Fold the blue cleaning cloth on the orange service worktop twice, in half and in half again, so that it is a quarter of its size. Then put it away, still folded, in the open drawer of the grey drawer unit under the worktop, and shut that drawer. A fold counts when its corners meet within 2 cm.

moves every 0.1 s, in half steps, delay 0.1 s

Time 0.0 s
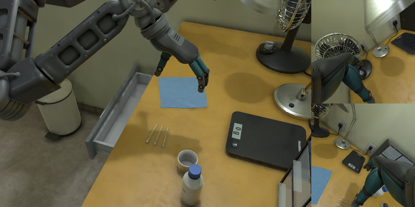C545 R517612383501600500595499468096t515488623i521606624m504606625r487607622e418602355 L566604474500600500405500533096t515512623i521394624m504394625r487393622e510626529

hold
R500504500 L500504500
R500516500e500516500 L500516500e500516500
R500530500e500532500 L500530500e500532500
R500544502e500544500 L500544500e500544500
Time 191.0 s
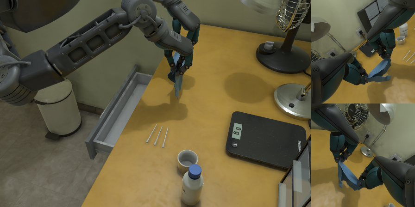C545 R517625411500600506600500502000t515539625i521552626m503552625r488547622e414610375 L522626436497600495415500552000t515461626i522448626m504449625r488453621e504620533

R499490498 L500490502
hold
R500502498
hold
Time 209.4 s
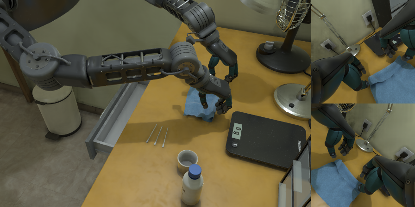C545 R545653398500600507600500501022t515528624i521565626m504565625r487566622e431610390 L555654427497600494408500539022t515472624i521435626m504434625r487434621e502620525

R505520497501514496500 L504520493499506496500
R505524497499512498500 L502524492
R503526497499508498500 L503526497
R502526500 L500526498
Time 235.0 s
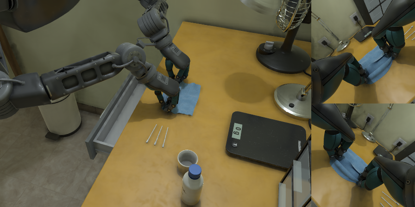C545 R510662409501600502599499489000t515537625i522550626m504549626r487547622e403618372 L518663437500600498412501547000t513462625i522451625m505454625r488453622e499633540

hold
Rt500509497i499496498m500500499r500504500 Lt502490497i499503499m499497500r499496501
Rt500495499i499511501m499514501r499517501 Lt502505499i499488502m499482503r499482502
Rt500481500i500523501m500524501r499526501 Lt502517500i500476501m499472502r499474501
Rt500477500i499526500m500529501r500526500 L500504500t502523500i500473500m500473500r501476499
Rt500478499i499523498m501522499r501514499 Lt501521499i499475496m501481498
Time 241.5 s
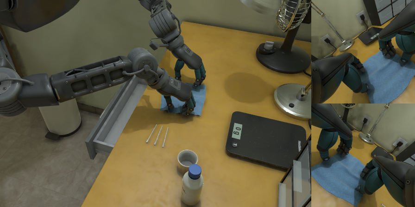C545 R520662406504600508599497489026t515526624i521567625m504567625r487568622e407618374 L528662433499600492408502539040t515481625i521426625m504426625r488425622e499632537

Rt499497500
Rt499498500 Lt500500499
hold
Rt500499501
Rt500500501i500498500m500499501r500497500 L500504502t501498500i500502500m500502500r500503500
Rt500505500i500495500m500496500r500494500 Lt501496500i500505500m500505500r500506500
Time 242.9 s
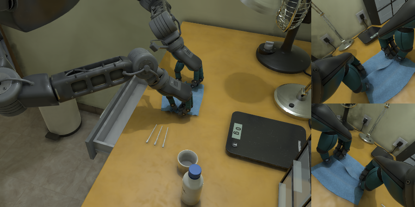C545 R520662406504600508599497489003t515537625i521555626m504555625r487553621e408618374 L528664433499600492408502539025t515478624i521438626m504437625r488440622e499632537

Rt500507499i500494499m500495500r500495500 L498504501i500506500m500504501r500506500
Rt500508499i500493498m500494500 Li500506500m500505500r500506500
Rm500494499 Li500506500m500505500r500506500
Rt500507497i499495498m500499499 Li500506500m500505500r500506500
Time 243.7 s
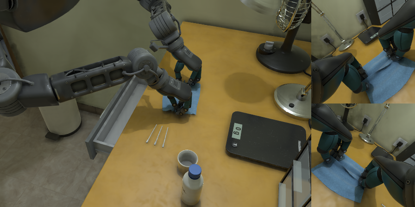C545 R520662406504600508599497489000t515541625i521548625m503550625r487547622e407618374 L528664433499600491408502539011t515477624i521453624m504449625r488453622e499632537

Lt500495500i500499500m500499500
Lt500489499i500502499m500500499
Lt501485498i499504498m500501499
Lt501488498i499505498m500503499
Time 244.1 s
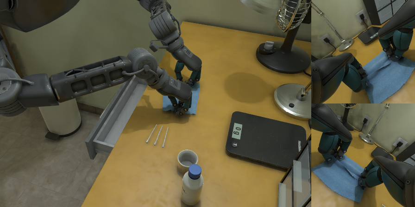C545 R520662406504600508599497489000t515542625i522549625m503551625r487547622e407618374 L528664433499600492408502539003t515471624i521454624m504451624r488453622e499632537

hold
Lt501492498i500505498m500502500
Li500506498m500502500
R498504500
R498498500 Lt501492498m500502500
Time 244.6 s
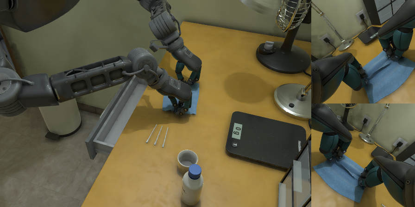C545 R520662406504600508599497489000t515542625i522549625m503551625r487547622e407618374 L528664433499600492408502539000t515468623i521454624m504454624r488453622e499633537

R496490499 Lt501491498m500503500
R496478501
R496474501m501496498 Lt501490498
R493478503
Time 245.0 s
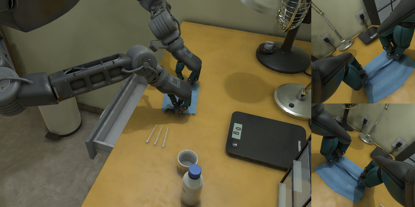C545 R519659406503600508599497489000t515542625i522549625m503551625r487547622e407617374 L528664433499600491408502539000t515468624i522454624m504456624r488453622e499632537

R493486503
hold
Lt501490497
hold
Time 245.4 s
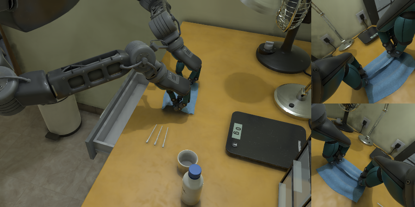C545 R518657406503600508599498489000t515542625i522549625m504551626r487547622e407616373 L528664433499600492408502539000t515468624i522454624m504456625r488453622e499632537

hold
L500500502
L500496502
R500498500 L500486500
R502496499 L502476499
R507490497 L505466497
R509486496 L507464497e512480495
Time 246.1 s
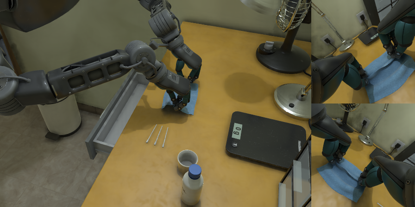C545 R519656406503600508599498489000t515542625i522549625m504551626r487547622e407616373 L528660433499600492408502539000t515468624i522454624m504456625r488453622e499631537

R509478496 L507462497
R507476496 L507466497
R507478497 L503474497
R504486499 L502482499
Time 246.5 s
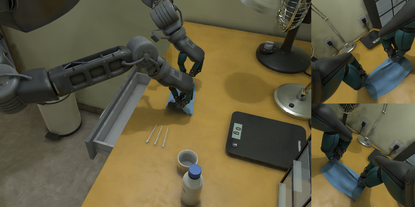C545 R520652405503600508599497489000t515542625i522549625m504551626r487547622e409615373 L530654432499600492408502539000t515468624i522454624m504456625r488453622e501628536

R502492500
hold
hold
hold
L500500500
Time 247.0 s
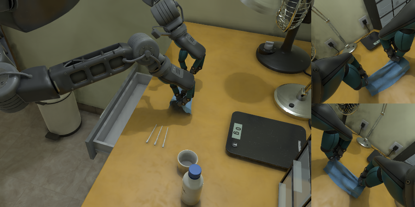C545 R521650405503600508599498489000t515542625i522549625m504551626r487547622e409614374 L530651432499600492408502539000t515468624i522454624m504456625r488453622e501627535

hold
R502496499499500496500 L500496498499500496500
R505492497497500493500 L503492497497500493500
R508486494496500489500e491494494 L505486495496500489500
R510482492495500485500e489496493 L510482494495500485500
R513482489492500480500e487498493 L512482491494500482500
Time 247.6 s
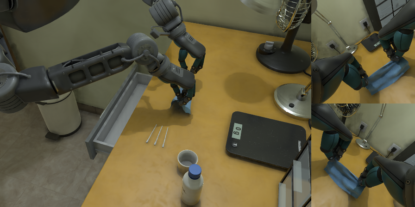C545 R522649405508600506599493489000t515542625i522549625m504551626r487547622e408614373 L531650432503599490408507539000t515468624i522454624m504456625r488453622e502627535

R515486489492500480500 L515484489492500480500
R517488490492500480500 L517488488493500478500
R520492486492500480500 L519490488493500478500
R520494486492500480500 L520494486492500480500
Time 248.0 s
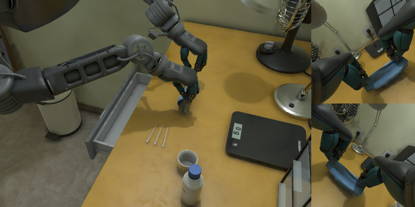C545 R526645402522598501597478490000t515542625i522549625m504551626r487547622e406614372 L534646429517597486410522538000t515468624i522454624m504456625r488453622e502626536

R517496488494500482500 L517494488494500482500
R512496491495500486500 L512496491495500486500
R508498492498500491500 L508498494496500491500
R505498497499500496500
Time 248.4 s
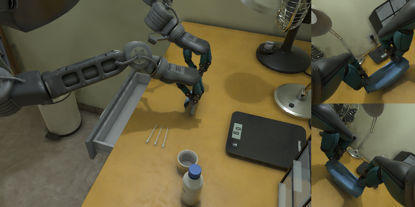C545 R530644399534594497594466491000t515542625i522549625m504551626r487547622e405616372 L538645427529594481414535537000t515467624i522454624m504456625r488453622e502626535

L502500500
R500500500
hold
hold
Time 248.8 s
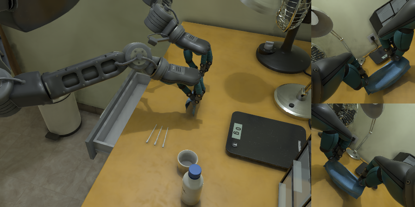C545 R530644399535593496593464492000t515542625i522549625m504551626r487547622e404616372 L539645426531593481414536537000t515467624i522454624m504456625r488453622e502627536

hold
hold
hold
R493500503501500504500 L494500501501500504500
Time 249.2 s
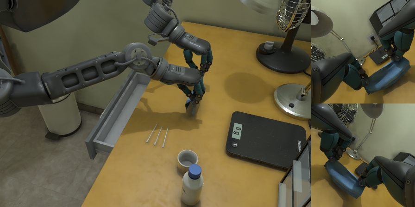C545 R530644399535593496593464492000t515542625i522549625m504551626r487547622e404616372 L539645426531593481414536537000t515467624i522454624m504456625r488453622e502627536

R486498505504500509500 L486498505504500509500
R477496509506500518500 L475496509506500518500
R471494512509500525500 L468496513509500525500
R465494516510500529500 L464496514510500529500e504490493
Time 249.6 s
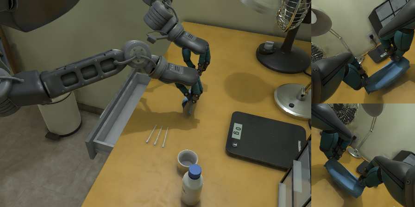C545 R527644400529596499595471491000t515542625i522549625m504551626r487547622e404615372 L536645427525595483412530538000t515467624i522454624m504456625r488453622e502626535

R461496516512500529500 L461496516512500529500
R459496517512498529500 L459496515512500529500
R457498517510500529500 L458498515509500531500
R457500517510500529500 L458502515510500529500
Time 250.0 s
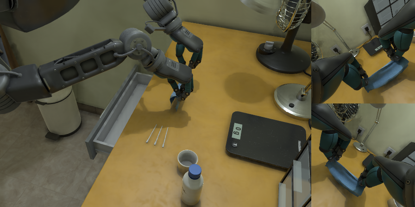C545 R519643403509599506599491489000t515542625i522549625m504551626r487547622e405612371 L527644431505599490408508539000t515468624i522454624m504456625r488453622e502625534

R459502517510500529500 L459504517510500527500
R461504516510500527500e506486499 L459504515510500527500
R464504514509500525500 L462502514509500525500
R471502510506500520500 L471502510508500520500
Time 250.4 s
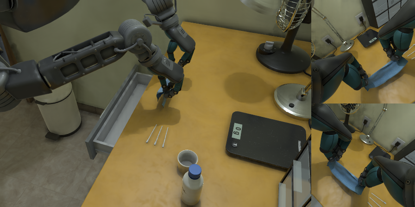C545 R508644408487598514598514490000t515542625i522549625m504551626r487547622e406609370 L517644435483598497409485538000t515468624i522454624m504456625r488453622e501626531

R482502508503500513500 L482502508505500514500
R493500504503500507500 L493502504
R498500501
hold
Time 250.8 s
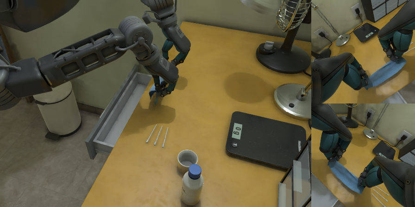C545 R504644409479596516597523490000t515542625i522549625m504551626r487547622e407608371 L513645436475597500410477538000t515468624i522454624m504456625r488453622e500627531

L500500500
hold
hold
R502504499 L502502499
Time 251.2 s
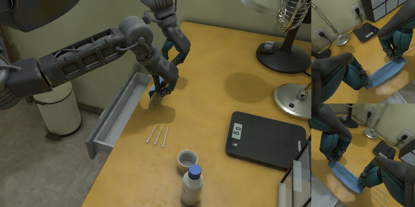C545 R504644409479596516597523490000t515542625i522549625m504551626r487547622e407608371 L513645436475597500410477538000t515468624i522454624m504456625r488453622e500627531

R507508497 L505506497
R511514496 L511514496
R515518495 L517518496
R520520492 L522520493
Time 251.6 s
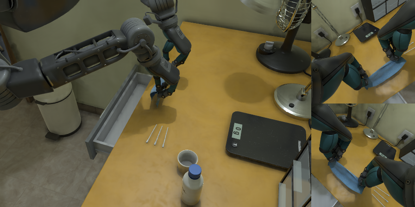C545 R506645409479596516597522490000t515542625i522549625m504551626r487547622e408609371 L514646436475597500410477538000t515468624i522454624m504456625r488453622e500627531

R525520491 L525520491
R527518490499500498500 L527518490499500498500
R529518490 L529516490
R529518490499500496500 L529516490499500498500
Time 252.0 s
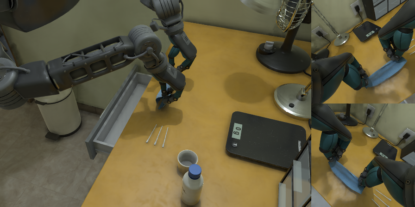C545 R510649407480597516597522490000t515542625i522549625m504551626r487547622e411610373 L519650434475597500410477538000t515468624i522454624m504456625r488453622e500627530

R529518488499500496500 L529518490499500496500
R527516490497500495500 L527518490499500496500
R525516491497500495500 L525516491499500496500
R518512494 L520512494
